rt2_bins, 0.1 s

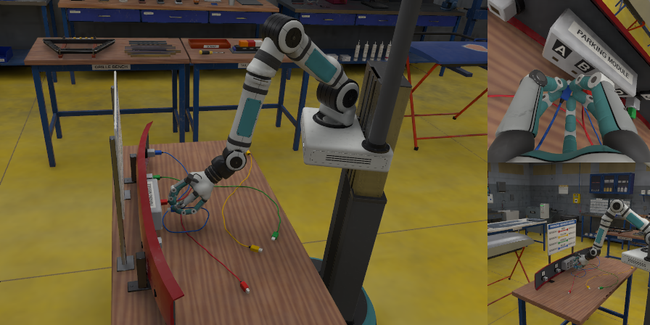R 571 324 82, 71 26 -65, 13 -96 -24, 18, tips 0 -17 142, 14 -4 141, 9 12 141, -7 18 143, -16 -10 143. Base. Camera 311 1441 910, 4 -87 -50, -99 -8 7

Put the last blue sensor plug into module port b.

0 131 129 127 129 125 127 232 128 128 128 128 128 128 128 128 128 128 128 128 128 128 128 128 128 128
